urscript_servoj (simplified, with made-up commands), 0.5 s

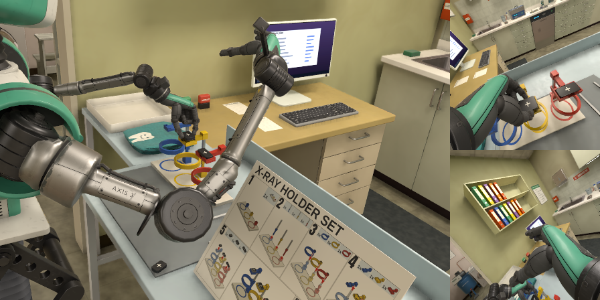R joints 60 35 -23 90 -74 51 -146, 559 -81 1354, -13 98 -16, 94 18 28, 96, tips 15 -12 123, 21 106 124, 4 106 125, -13 107 122, -28 104 102. L joints 44 47 -39 104 49 -63 46, 562 161 1013, 6 -34 -94, -100 0 -6, 17, tips 14 -23 125, 15 -65 126, 7 -44 68, -10 -41 60, -22 -40 54. Torso joints 330. Base. Camera -86 -959 1614, 52 73 -45, 84 -54 8
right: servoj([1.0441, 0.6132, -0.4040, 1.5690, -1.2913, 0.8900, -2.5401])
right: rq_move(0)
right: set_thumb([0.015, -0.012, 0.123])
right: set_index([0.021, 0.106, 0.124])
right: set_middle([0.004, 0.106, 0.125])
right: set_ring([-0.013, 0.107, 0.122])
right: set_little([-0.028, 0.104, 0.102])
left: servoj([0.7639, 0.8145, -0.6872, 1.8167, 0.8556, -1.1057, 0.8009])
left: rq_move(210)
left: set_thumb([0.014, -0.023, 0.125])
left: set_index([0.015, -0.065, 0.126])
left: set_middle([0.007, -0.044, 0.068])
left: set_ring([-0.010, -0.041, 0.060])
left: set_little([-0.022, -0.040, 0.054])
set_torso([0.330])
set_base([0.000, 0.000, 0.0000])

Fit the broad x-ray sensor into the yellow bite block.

left: servoj([0.7539, 0.8131, -0.6902, 1.8109, 0.8480, -1.0908, 0.7987])
left: rq_move(250)
left: set_thumb([0.015, -0.029, 0.124])
left: set_index([0.016, -0.060, 0.124])
left: set_ring([-0.010, -0.042, 0.060])
left: set_little([-0.021, -0.040, 0.054])
set_base([0.000, 0.000, 0.0006])
